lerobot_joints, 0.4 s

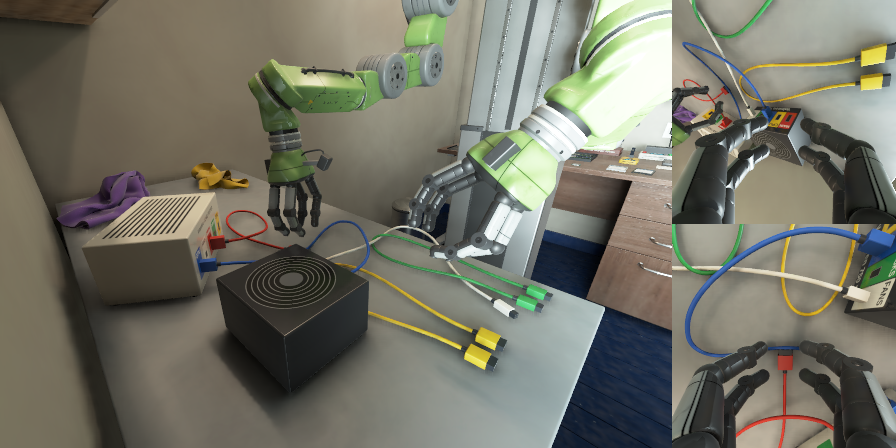R joints -3 9 60 23 46 -114 21, 581 -139 70, -2 14 -99, 94 34 3, 35, tips 18 -25 147, 18 25 147, -18 25 147, -18 -26 147. L joints 11 -6 47 71 74 -116 -68, 578 150 146, 34 -52 -78, 32 85 -42, 35, tips 18 25 146, 18 -26 147, -18 -25 147, -18 25 146. Torso joints 748. Base. Camera 913 319 325, -62 -66 -41, -72 69 -2
{"right_j1.pos": -2.6, "right_j2.pos": 9.5, "right_j3.pos": 59.8, "right_j4.pos": 23.4, "right_j5.pos": 45.9, "right_j6.pos": -114.1, "right_j7.pos": 20.5, "right_grip.pos": 27, "right_thumb_x.pos": 18.2, "right_thumb_y.pos": -25.4, "right_thumb_z.pos": 146.8, "right_index_x.pos": 18.4, "right_index_y.pos": 25.1, "right_index_z.pos": 146.6, "right_middle_x.pos": -18.4, "right_middle_y.pos": 25.3, "right_middle_z.pos": 146.9, "right_ring_x.pos": -18.4, "right_ring_y.pos": -25.8, "right_ring_z.pos": 146.8, "left_j1.pos": 11.3, "left_j2.pos": -5.6, "left_j3.pos": 46.9, "left_j4.pos": 70.7, "left_j5.pos": 73.8, "left_j6.pos": -115.9, "left_j7.pos": -68.1, "left_grip.pos": 28, "left_thumb_x.pos": 18.0, "left_thumb_y.pos": 25.4, "left_thumb_z.pos": 146.4, "left_index_x.pos": 18.4, "left_index_y.pos": -25.7, "left_index_z.pos": 146.9, "left_middle_x.pos": -18.4, "left_middle_y.pos": -24.7, "left_middle_z.pos": 146.7, "left_ring_x.pos": -18.4, "left_ring_y.pos": 25.5, "left_ring_z.pos": 146.1, "t1.pos": 748.1, "forward.pos": 0.0, "left.pos": 0.0, "turn_left.pos": 0.0}

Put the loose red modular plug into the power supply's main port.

{"right_j1.pos": -2.4, "right_j2.pos": 9.4, "right_j3.pos": 59.3, "right_j4.pos": 23.6, "right_j5.pos": 45.6, "right_j6.pos": -113.4, "right_j7.pos": 19.9, "right_grip.pos": 27, "right_thumb_x.pos": 18.2, "right_thumb_y.pos": -25.5, "right_thumb_z.pos": 146.8, "right_index_x.pos": 18.4, "right_index_y.pos": 25.2, "right_index_z.pos": 146.5, "right_middle_x.pos": -18.4, "right_middle_y.pos": 25.1, "right_middle_z.pos": 146.8, "right_ring_x.pos": -18.4, "right_ring_y.pos": -25.9, "right_ring_z.pos": 146.7, "left_j1.pos": 11.7, "left_j2.pos": -5.6, "left_j3.pos": 47.0, "left_j4.pos": 70.6, "left_j5.pos": 74.0, "left_j6.pos": -116.2, "left_j7.pos": -68.2, "left_grip.pos": 28, "left_thumb_x.pos": 18.2, "left_thumb_y.pos": 25.6, "left_thumb_z.pos": 146.7, "left_index_x.pos": 18.4, "left_index_y.pos": -25.8, "left_index_z.pos": 147.0, "left_middle_x.pos": -18.4, "left_middle_y.pos": -25.0, "left_middle_z.pos": 146.8, "left_ring_x.pos": -18.4, "left_ring_y.pos": 25.6, "left_ring_z.pos": 146.1, "t1.pos": 748.1, "forward.pos": 0.1, "left.pos": 0.0, "turn_left.pos": 0.0}
